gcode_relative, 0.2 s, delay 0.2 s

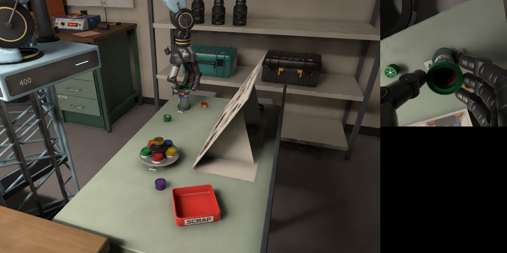R 359 499 102, 0 -1 -100, 24 97 -1, 55, tips 0 -39 176, 30 32 177, 0 40 178, -30 32 177. Camera 960 -490 553, -44 76 -49, 87 50 -1

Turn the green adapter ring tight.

G91 G1 X0.1 Y-0.2 Z-0.5 A0.5 B-0.4 C-23.3 S39.5
M100 (thumb) 0.0 -1.0 0.0
